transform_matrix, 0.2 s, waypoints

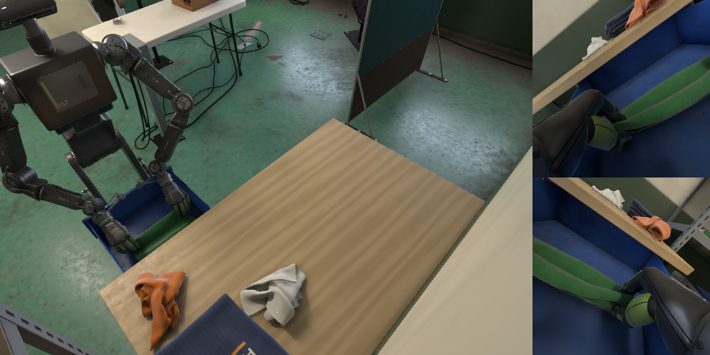R 466 -135 686, 31 11 -94, 95 -1 32, 3, tips 16 34 125, 22 53 126, 6 52 126, -13 47 122, -28 49 109. L 465 82 685, 32 -11 -94, -95 0 -32, 4, tips 15 -31 125, 21 -50 125, 4 -51 125, -12 -46 121, -28 -49 110. Base. Camera 1348 -159 1849, -50 42 -76, 68 73 -5
right matrix: -0.028 0.949 0.315 0.466 0.994 -0.008 0.112 -0.135 0.109 0.316 -0.943 0.686; gripper: 0.003; thumb: 0.016 0.034 0.125; index: 0.022 0.053 0.126; middle: 0.006 0.052 0.126; ring: -0.013 0.047 0.122; little: -0.028 0.049 0.109
left matrix: -0.033 -0.948 0.318 0.465 -0.994 -0.001 -0.107 0.082 0.101 -0.320 -0.942 0.685; gripper: 0.004; thumb: 0.015 -0.031 0.125; index: 0.021 -0.050 0.125; middle: 0.004 -0.051 0.125; ring: -0.012 -0.046 0.121; little: -0.028 -0.049 0.110
base: 0.000 0.000 0.000

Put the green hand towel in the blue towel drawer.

right matrix: -0.027 0.952 0.306 0.463 0.994 -0.008 0.112 -0.136 0.109 0.307 -0.945 0.680; gripper: 0.000; thumb: 0.020 0.071 0.107; index: 0.020 0.032 0.116; middle: 0.005 0.040 0.120
left matrix: -0.032 -0.952 0.306 0.461 -0.994 -0.002 -0.109 0.083 0.105 -0.307 -0.946 0.680; gripper: 0.000; thumb: 0.019 -0.071 0.107; index: 0.018 -0.030 0.116; middle: 0.005 -0.042 0.120; ring: -0.011 -0.045 0.120; little: -0.028 -0.050 0.110
